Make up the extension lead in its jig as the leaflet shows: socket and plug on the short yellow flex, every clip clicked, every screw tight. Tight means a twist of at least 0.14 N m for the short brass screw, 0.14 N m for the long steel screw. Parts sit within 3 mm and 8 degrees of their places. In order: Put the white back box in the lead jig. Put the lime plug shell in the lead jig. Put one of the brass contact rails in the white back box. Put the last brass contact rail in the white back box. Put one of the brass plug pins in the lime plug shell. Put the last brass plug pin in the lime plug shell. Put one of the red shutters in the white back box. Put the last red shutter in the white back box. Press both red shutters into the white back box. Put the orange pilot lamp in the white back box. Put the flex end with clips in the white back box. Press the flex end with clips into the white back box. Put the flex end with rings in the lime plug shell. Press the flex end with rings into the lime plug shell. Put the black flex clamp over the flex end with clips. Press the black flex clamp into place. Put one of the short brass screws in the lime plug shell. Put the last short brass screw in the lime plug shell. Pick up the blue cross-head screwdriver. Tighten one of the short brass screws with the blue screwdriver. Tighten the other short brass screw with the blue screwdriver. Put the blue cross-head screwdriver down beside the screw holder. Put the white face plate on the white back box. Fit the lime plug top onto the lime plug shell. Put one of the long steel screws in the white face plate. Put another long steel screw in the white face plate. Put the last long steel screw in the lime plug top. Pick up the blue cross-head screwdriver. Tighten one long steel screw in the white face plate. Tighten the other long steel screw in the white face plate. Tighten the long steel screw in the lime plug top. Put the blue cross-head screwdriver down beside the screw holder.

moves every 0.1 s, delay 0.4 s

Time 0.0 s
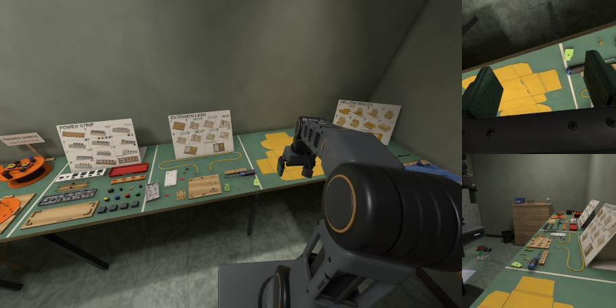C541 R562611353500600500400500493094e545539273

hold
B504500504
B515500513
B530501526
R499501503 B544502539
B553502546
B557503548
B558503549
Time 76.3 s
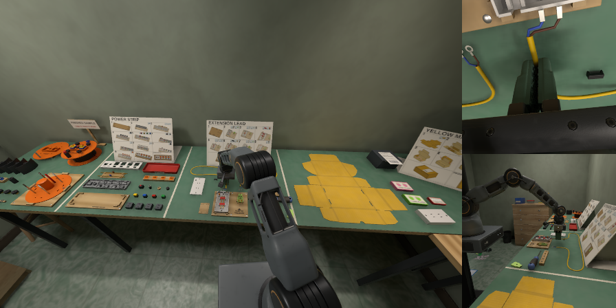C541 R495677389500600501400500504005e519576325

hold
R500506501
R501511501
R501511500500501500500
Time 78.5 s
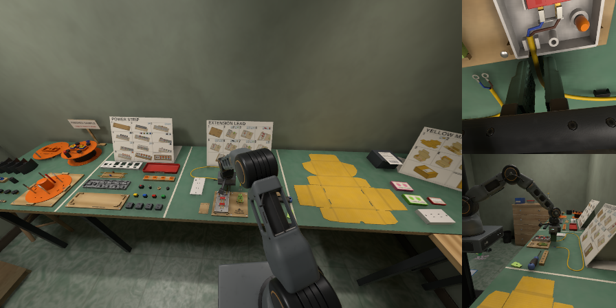C541 R496680385500600500400500505015e519574323

R503500483486496478500
R503500484486496478500
R503499486488496480500
R503499488491497483500
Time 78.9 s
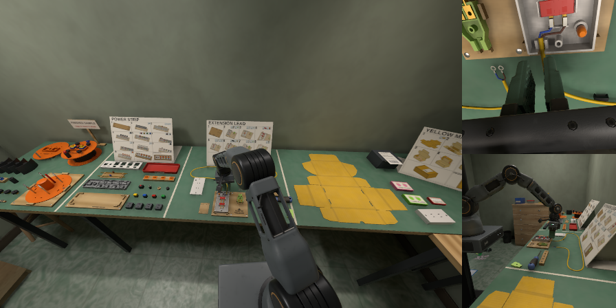C541 R497676380521597486402521499015e514579324

R502500492495498489500
R500501496498499495500
R500499499499500499500
hold
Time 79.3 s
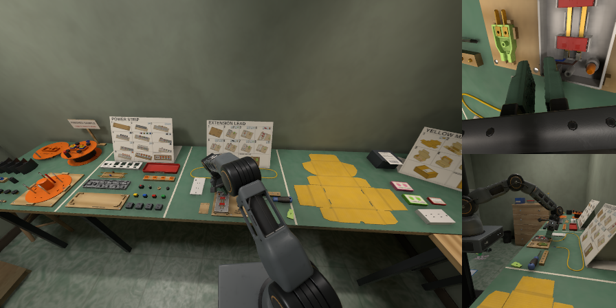C541 R498675373550582472413548487014e507588326

hold
R501504499
R501507498
R501506499
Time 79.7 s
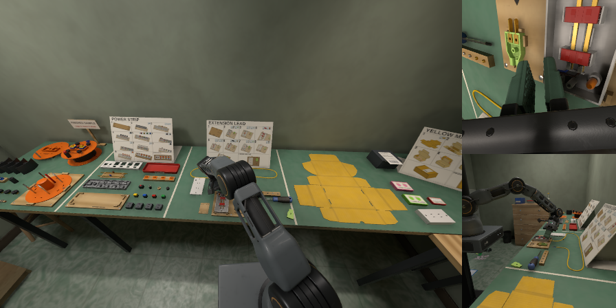C541 R498675372556577470417554484015e506590326

R500502500
hold
hold
hold
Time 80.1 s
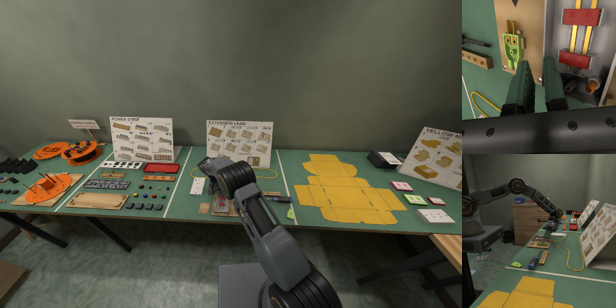C541 R499677371556577469417554484014e506590326

hold
R501506499
R502509498
R503512498
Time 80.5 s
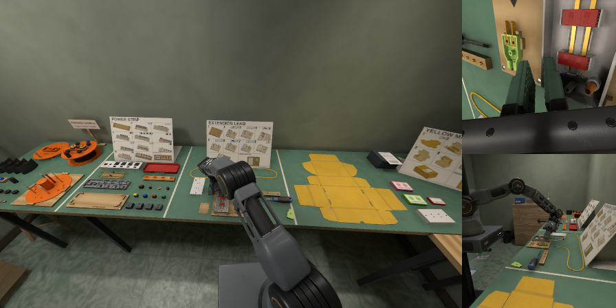C541 R499677372556577469417554484014e506590326

R504515498
R504515498
R503513498
R502507499
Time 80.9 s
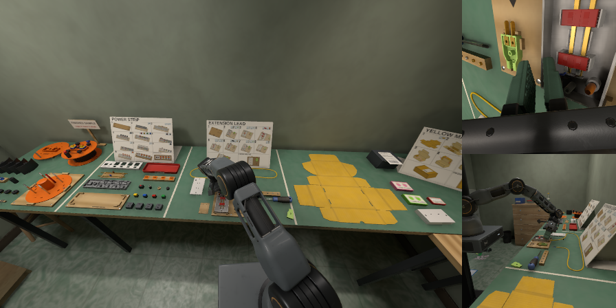C541 R498677372556577470417554485013e505591326

R500501500
R500501500
hold
hold
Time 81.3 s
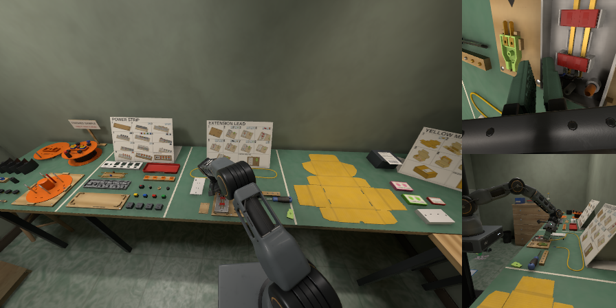C541 R499678372556578471417554485013e505591327

R501502500
hold
hold
R502507499
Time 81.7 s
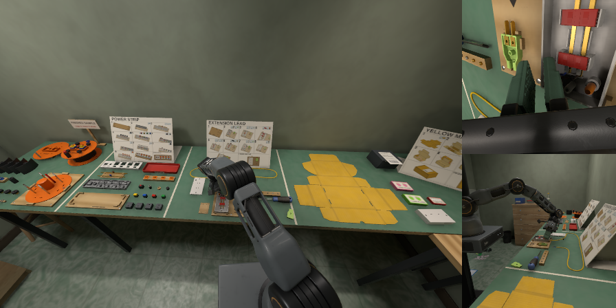C541 R498677372556577470417554484014e506590326

R503511498
R504516498
R505519497
R505519497
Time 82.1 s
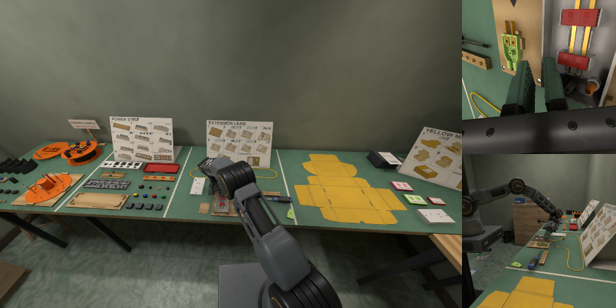C541 R499677372556577470417554484014e506590326

R505517497
R503509498
R501501500
R500499500
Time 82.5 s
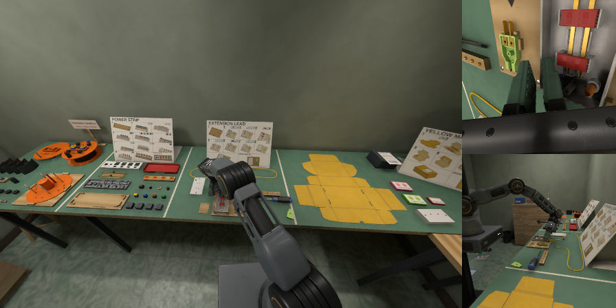C541 R499678372556578471417554485012e505591327

hold
hold
hold
R503490502500500501503
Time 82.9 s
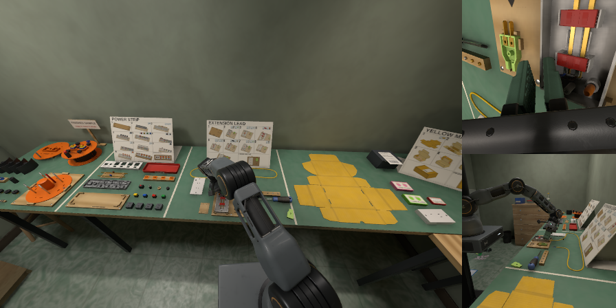C541 R499677371556577470417554484014e506590326

R506480506502501503500
R512484514506503512500
R518496522511504520500
R523502527514505524500
